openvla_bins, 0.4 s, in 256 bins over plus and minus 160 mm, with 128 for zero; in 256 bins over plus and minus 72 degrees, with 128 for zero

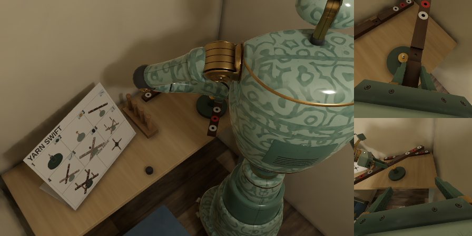R 490 -137 1400, -68 -14 72, 62 -62 47, 110. L 191 -105 1473, 14 5 99, 97 18 -14, 36. Base. Camera 1261, 0 -60 -80

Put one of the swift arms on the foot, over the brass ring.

128 128 128 128 128 128 255 129 134 134 128 128 128 58 128 128 128
